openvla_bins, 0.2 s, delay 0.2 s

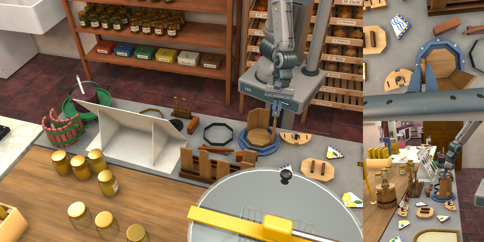R 392 -32 1383, -5 92 40, -94 -18 30, 6. Base. Camera 1127, -8 -73 -68

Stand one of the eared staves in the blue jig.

128 128 128 128 128 128 0 128 128 128
